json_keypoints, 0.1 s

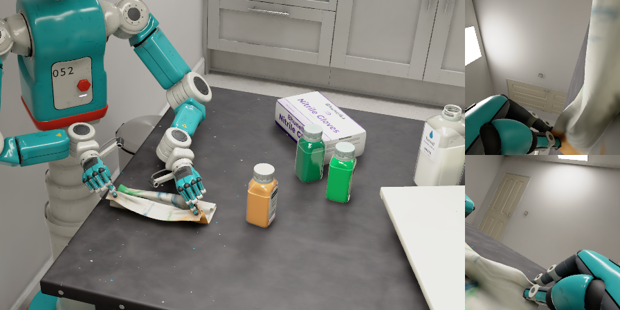R 357 -16 36, 72 26 -65, 68 -44 58, 0, tips 11 28 83, 11 37 84, 4 29 45, -7 27 40, -14 27 36. L 482 107 36, 69 14 -71, -69 44 -58, 0, tips 8 -26 83, 11 -34 83, 4 -29 45, -6 -28 39, -14 -27 36. Camera 1472 -399 888, -72 43 -54, 49 87 3
{"right": {"points": [271.4, -46.9, 113.9, 350.6, -11.2, 30.5, 364.2, -20.0, 42.1], "thumb": [11.2, 27.6, 83.1], "index": [10.9, 36.8, 83.7], "middle": [4.0, 28.7, 44.7], "ring": [-6.9, 27.0, 39.8], "little": [-14.1, 26.6, 36.2]}, "left": {"points": [399.2, 89.7, 121.0, 475.1, 110.9, 29.9, 488.8, 102.1, 41.5], "thumb": [8.3, -25.5, 83.4], "index": [11.0, -34.4, 83.0], "middle": [4.4, -29.3, 44.7], "ring": [-6.3, -27.7, 39.4], "little": [-14.3, -27.0, 36.0]}}

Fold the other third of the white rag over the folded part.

{"right": {"points": [258.0, -25.8, 115.6, 342.5, -3.1, 32.8, 355.5, -9.5, 46.9], "thumb": [11.0, 39.5, 79.4], "index": [11.8, 27.1, 79.7], "middle": [4.0, 28.6, 44.7], "ring": [-7.0, 27.2, 39.7], "little": [-13.7, 26.6, 36.2]}, "left": {"points": [385.7, 109.6, 120.3, 467.7, 116.6, 32.3, 480.7, 110.3, 46.2], "thumb": [10.4, -37.7, 80.4], "index": [12.6, -24.9, 79.4], "middle": [4.4, -29.2, 44.3], "ring": [-6.3, -27.8, 39.3], "little": [-14.2, -27.0, 36.1]}}
